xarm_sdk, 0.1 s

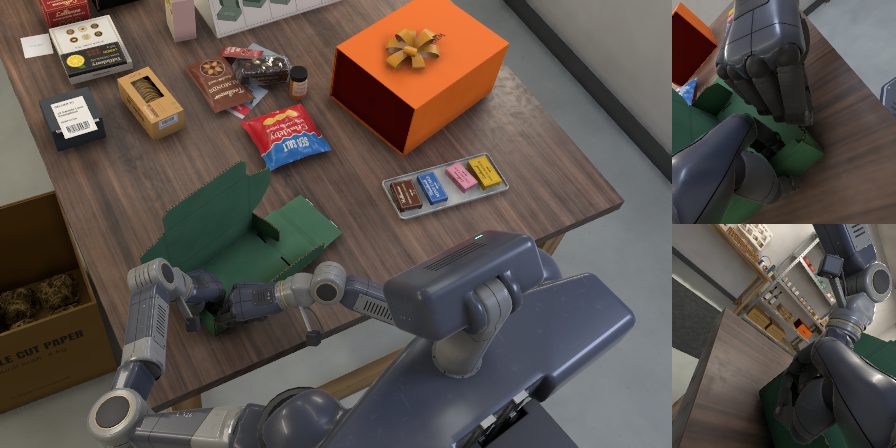R 457 94 51, 32 33 -89, 35 83 43, 0, tips 17 40 106, 20 48 107, 6 45 63, -10 43 56, -22 41 51. L 518 117 22, 2 8 -100, 0 100 8, 4, tips 15 -29 126, 22 -50 123, 5 -47 124, -11 -44 56, -22 -42 51. Base. Camera -178 476 1496, 41 -41 -82, -60 -80 10
right.set_servo_cartesian([457.3, 94.0, 50.6, 154.2, 8.8, 153.1])
right.set_gripper_position(0)
right.move_thumb(16.7, 40.3, 105.6)
right.move_index(19.9, 48.4, 106.6)
right.move_middle(6.4, 45.2, 63.2)
right.move_ring(-10.0, 42.5, 56.4)
right.move_little(-21.7, 41.5, 51.2)
left.set_servo_cartesian([517.6, 116.9, 21.8, 175.4, 0.9, 179.8])
left.set_gripper_position(35)
left.move_thumb(14.6, -29.3, 125.6)
left.move_index(22.2, -49.7, 123.1)
left.move_middle(5.0, -46.8, 124.1)
left.move_ring(-10.7, -43.9, 55.7)
left.move_little(-22.4, -42.1, 50.9)
base.move(0.0, 0.0, 0.0)

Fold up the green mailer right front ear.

right.set_servo_cartesian([465.3, 90.2, 46.5, 154.7, 8.7, 152.4])
right.move_thumb(20.8, 61.1, 91.5)
right.move_index(24.0, 31.6, 92.0)
right.move_middle(6.4, 45.0, 63.7)
right.move_ring(-10.2, 43.3, 56.1)
right.move_little(-21.1, 40.6, 51.8)
left.set_servo_cartesian([514.3, 118.4, 11.2, 176.0, 0.1, 180.1])
left.set_gripper_position(0)
left.move_thumb(16.4, -53.3, 118.5)
left.move_index(21.9, -46.6, 122.0)
left.move_middle(5.1, -39.5, 120.7)
left.move_ring(-10.6, -43.6, 56.2)
left.move_little(-22.0, -42.1, 50.9)
base.move(0.1, 0.0, 0.0)
